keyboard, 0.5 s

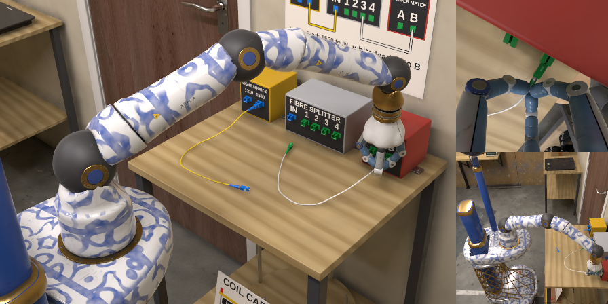R 306 821 1164, 1 99 11, 69 7 -72, 2, tips 0 -12 132, 3 4 133, -9 5 131. Base. Camera 868, -2 55 84, 100 4 0

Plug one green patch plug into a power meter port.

> d3 r2 w4 i7 e1 l6 x2
